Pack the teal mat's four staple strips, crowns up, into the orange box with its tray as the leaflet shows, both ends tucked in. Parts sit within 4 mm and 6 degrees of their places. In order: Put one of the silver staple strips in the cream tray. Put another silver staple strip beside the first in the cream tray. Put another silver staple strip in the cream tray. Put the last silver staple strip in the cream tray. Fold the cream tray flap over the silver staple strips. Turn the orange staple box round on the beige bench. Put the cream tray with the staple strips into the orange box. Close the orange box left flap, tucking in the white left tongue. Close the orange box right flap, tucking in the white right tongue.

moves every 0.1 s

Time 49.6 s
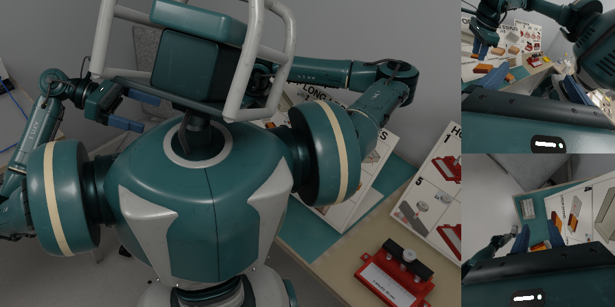C547 R508725485482597518572501569036e591664450 L458679441596521480485478404110e386707391

R526455502502496502500
R529458503501496501500
R533461504500496501504
R539466506500495500500
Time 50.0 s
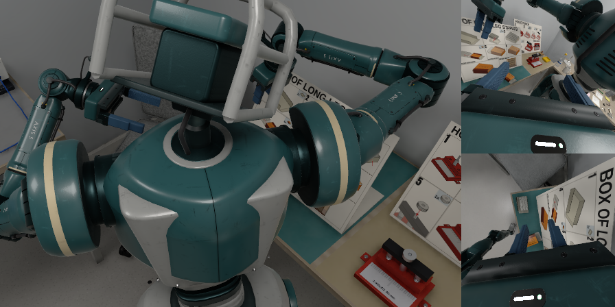C547 R522704487479596519567500574040e601657442 L458679441596521480485478404110e386707391

R543472508500494499500
R546480510499494498500
R549486512498493498500
R550493513498493498500
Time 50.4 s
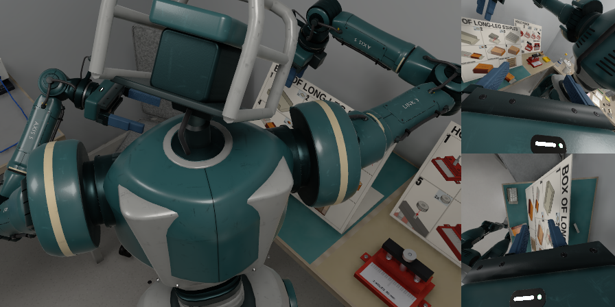C547 R542694491479596516560500580040e609654432 L458679441596521480485478404110e386707391

R551497513498493497500e509495485 Le500500500
R551500513498494496500
R552500514498494496500
R551503513498493497500
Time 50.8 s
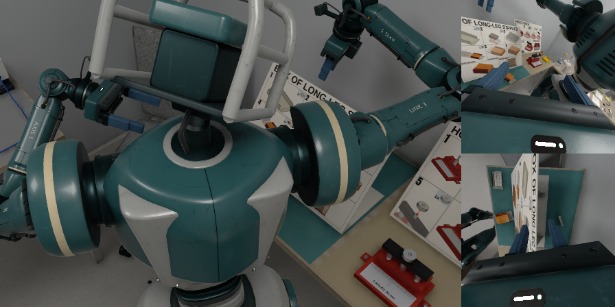C547 R561693496481598512553499585040e612653427 L458679441596521480485478404110e386707391

R550506513498493497500
R545515512498494496500
R538525511499494496500
R526535508499495497500
